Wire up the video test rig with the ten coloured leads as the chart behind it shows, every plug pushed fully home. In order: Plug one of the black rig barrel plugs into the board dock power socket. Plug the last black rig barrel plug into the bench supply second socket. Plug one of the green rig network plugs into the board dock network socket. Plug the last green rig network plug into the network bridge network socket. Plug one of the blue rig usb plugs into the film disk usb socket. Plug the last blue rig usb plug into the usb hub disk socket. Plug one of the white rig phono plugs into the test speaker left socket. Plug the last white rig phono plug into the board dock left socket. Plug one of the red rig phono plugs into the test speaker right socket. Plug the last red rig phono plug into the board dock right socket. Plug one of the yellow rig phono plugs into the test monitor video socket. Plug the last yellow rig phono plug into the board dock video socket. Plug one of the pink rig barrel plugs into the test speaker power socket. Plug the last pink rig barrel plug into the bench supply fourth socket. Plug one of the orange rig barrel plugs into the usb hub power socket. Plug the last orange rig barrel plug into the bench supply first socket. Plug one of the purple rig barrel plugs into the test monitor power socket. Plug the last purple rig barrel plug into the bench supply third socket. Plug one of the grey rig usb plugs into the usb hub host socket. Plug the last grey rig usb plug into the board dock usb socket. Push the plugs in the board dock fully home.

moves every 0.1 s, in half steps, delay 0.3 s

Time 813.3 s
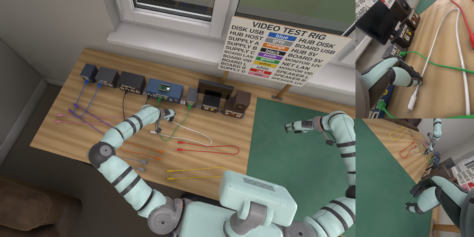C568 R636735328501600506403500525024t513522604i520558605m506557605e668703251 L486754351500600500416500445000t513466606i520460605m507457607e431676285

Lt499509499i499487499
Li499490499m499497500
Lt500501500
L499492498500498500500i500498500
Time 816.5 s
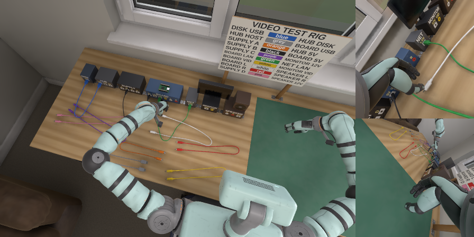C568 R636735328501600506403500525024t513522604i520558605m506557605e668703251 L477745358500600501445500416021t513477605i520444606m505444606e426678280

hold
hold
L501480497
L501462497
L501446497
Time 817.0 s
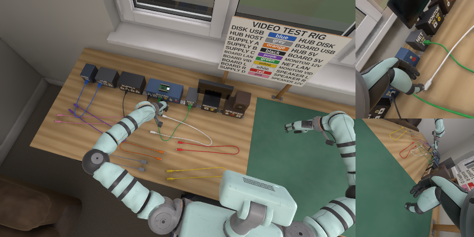C568 R636735328501600506403500525024t513522604i520558605m506557605e668703251 L477745358500600500445500416021t513477605i520444606m505444606e426678279

L501434497
L501432497
L499436498
L501446497
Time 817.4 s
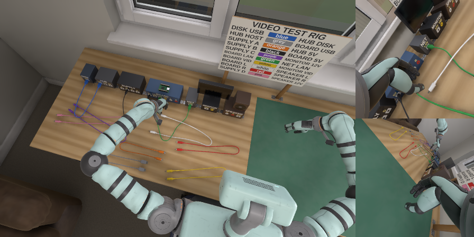C568 R636735328501600506403500525024t513522604i520558605m506557605e668703251 L477734358500600501445501416021t513477605i520444606m505444606e424677277

L501460497
L501476497
hold
hold
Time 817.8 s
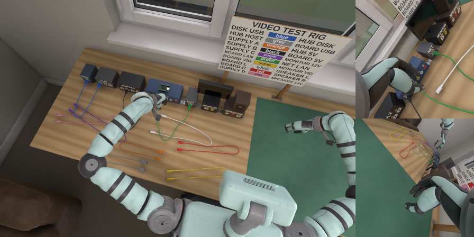C568 R636735328501600506403500525024t513522604i520558605m506557605e668703251 L477723358500600500445500416021t513477605i520444606m505444606e424676276

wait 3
L496496498
L492494498501498502500
L483490497501494502500
L475486495501492502500
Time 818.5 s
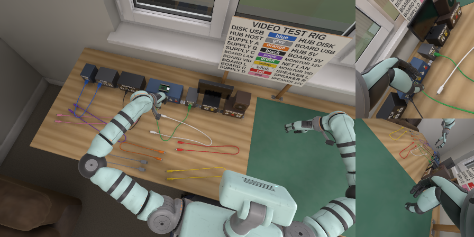C568 R636735328501600506403500525024t513522604i520558605m506557605e668703251 L477722358500600500445500416021t513477605i520444606m505444606e424676276

L470484494502490503500
L464486492502488503500
L464488492501486502500
L467492493500486500500e486514493
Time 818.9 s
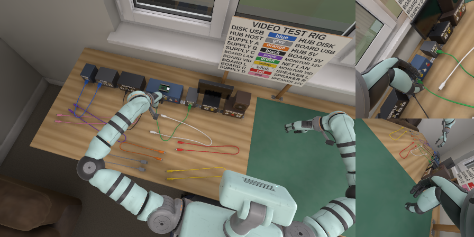C568 R636735328501600506403500525024t513522604i520558605m506557605e668703251 L472720357498600501450500413021t513477605i520444606m505444606e422677273

L471496493500486500500e486524497
L481500496499488498500e488532503
L492504498499490496500e494530509
L503508498499492496500e497532514
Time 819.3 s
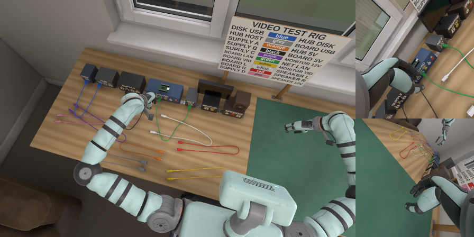C568 R636735328501600506403500525024t513522604i520558605m506557605e668703251 L464719356498600502460500408021t513477605i520444606m505444606e418682270

L516508499498494497500e503530522
L527504501e510520529
L534504501499500498500e511524531
L537502502499502498500e513528535
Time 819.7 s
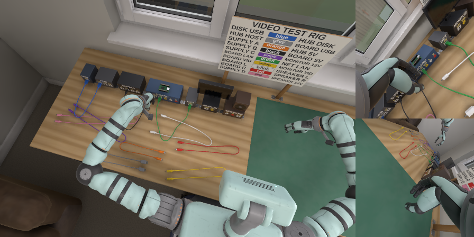C568 R636735328501600506403500525024t513522604i520558605m506557605e668703251 L465721356501600500466500406021t513477605i520444606m505444606e417690273

L538500504500504500500
L537498502
L532494501503502501500
L523494499e510512520
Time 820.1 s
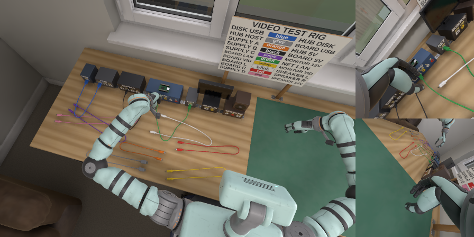C568 R636735328501600506403500525024t513522604i520558605m506557605e668703251 L473723358501600499465499406021t513477605i520444606m505444606e420695280

L513494498501502502500e511502517
Le508504512
L501498497
hold
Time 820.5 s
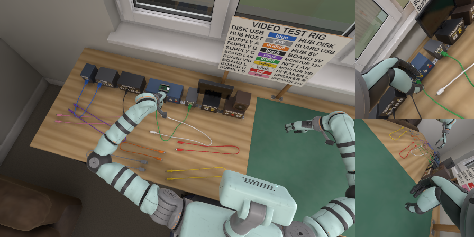C568 R636735328501600506403500525024t513522604i520558605m506557605e667702251 L479722359500600500463500407021t513477605i520444606m505444606e422696283

hold
hold
hold
L498518497
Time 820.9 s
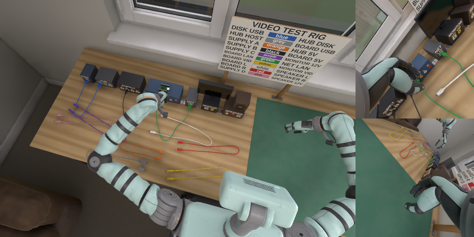C568 R636735328501600506403500525024t513522604i520558605m506557605e667702251 L479722359499600500463500407021t513477605i520444606m505444606e422696284

L498542497
L498560497
L499570498501500497500
L499562498
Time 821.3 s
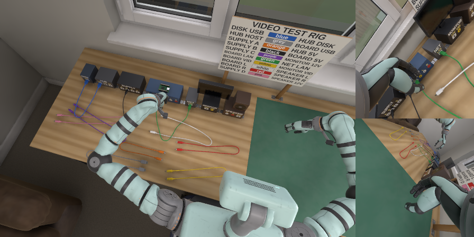C568 R636735328501600506403500525024t513522604i520558605m506557605e667702251 L479727359500600500463500407021t513477605i520444606m505444606e421697283

L498546497
L499522496
hold
hold
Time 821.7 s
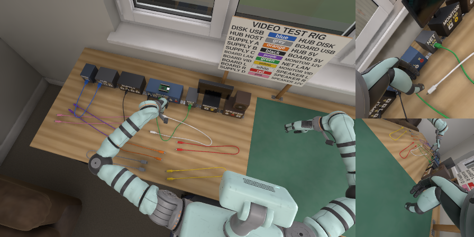C568 R636735328501600506403500525024t513522604i520558605m506557605e667702251 L479741359501600500463500407021t513477605i520444606m505444606e420704282

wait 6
L497498499
hold
hold
L501496497
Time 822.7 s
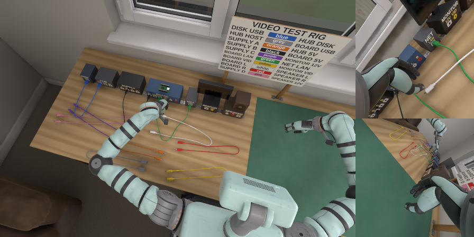C568 R636735328501600506403500525024t513522604i520558605m506557605e667702251 L479741359501600500463500407021t513477605i520444606m505444606e420704282

hold
L499498496
L500510493
L500526488500502500500
L498534487
L498536487
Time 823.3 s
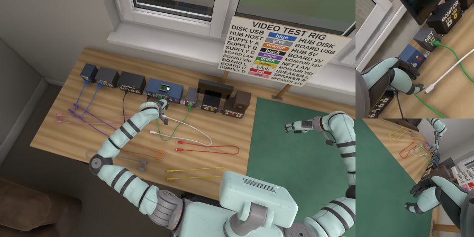C568 R636735328501600506403500525024t513522604i520558605m506557605e667702251 L479742359501600500463500407021t513477605i520444606m505444606e420705281

L499532491
L499526496
L501520497
L501514497
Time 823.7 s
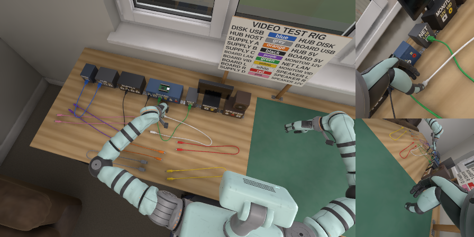C568 R636735328501600506403500525024t513522604i520558605m506557605e667702251 L479750356501600500462500407021t513477605i520444606m505444606e419708280

L499506498
hold
hold
hold
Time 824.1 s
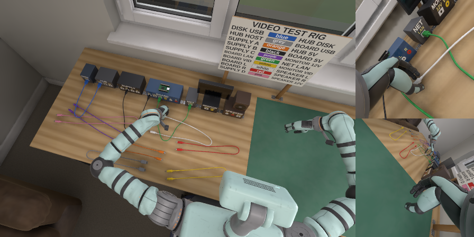C568 R636735328501600506403500525024t513522604i520558605m506557605e667702251 L479755356501600500462500407021t513477605i520444606m505444605e419710279

Lm500501500
Li501501500
hold
Lt499499500
Li500500499
hold
Lt500497500i500504500m500503500
Lt500495500m500505500
Lt500495500m500505500
Lt500494500i500506500m500506500
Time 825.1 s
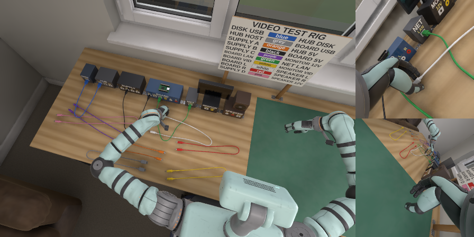C568 R636735328501600506403500525024t513522604i520558605m506557605e667702251 L479755356501600500462500407019t513477605i520445605m505445605e420710279

Lt500494500i500506500m500506500
Lt500494500i499506500m500506500
Lt500499499i499506499m500500499
Lt501491497i499504499m500504498
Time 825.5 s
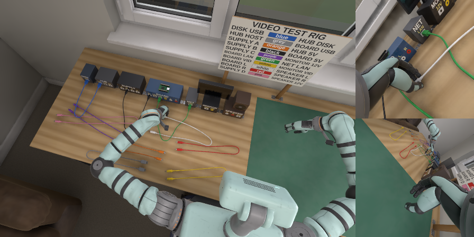C568 R636735328501600506403500525024t513522604i520558605m506557605e667702251 L479755356501600500462500407008t513472605i521452606m505451606e420710279

Lt501483494i498506497m500507496
Lt502477491i498508496m499510495
L501494497
L501476497i498509496m499510495
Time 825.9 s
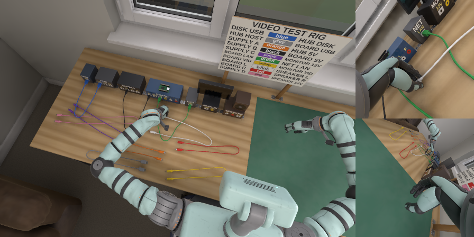C568 R636735328501600506403500525024t513522604i520558605m506557605e667702251 L479755356501600500462500407006t513472605i520454606m505452606e420710279

L507456496501504502500i498510496
L531442489501518502500
L561438484503534501500e519506533
L585444480504548502500e532522549
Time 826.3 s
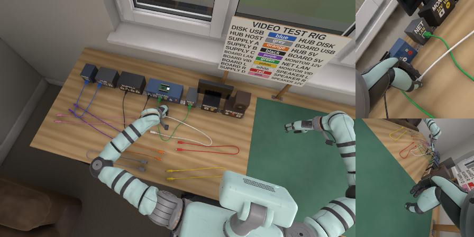C568 R636735328501600506403500525024t513522604i520558605m506557605e667702251 L479750356500600500461500408005t513470605i520453605m505452606e419707280

L603452475502556503500e544530560
L611454473502562503500e559530569
L615462471504564502500e570532571
L615476471503564501500e581534569
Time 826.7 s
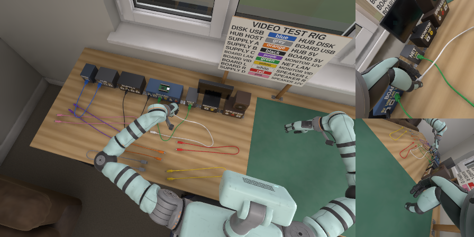C568 R636735328501600506403500525024t513522604i520558605m506557605e668703251 L497739353498600502433501426005t513470605i521454605m505452606e426710289

L617490471503566501500
L616504472504566499500
L615516471506564498500
L611524473506562498500
